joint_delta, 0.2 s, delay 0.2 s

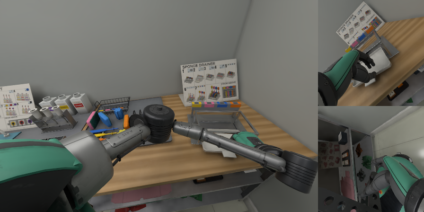R joints -53 5 13 81 139 -52 -28, 73 -222 583, 55 83 -9, 57 -45 -69, 96, tips 15 -12 123, 21 106 124, 4 106 125, -13 107 122, -28 104 102. L joints 83 0 -95 86 25 -105 107, 527 -74 854, 24 14 -96, -87 -40 -28, 16, tips 15 -31 124, 24 -63 125, 6 -63 126, -10 -41 64, -22 -40 58. Torso joints 217. Base. Head 32 28. Camera 147 48 1283, 67 47 -58, 52 -85 -8

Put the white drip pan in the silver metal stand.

R499500500502500500500500t500500500i500500500m500500500r500500500l500500500 L497520495607506427551501t500500500i500500500m500500500r500500501l501501502 B500500500 E499500
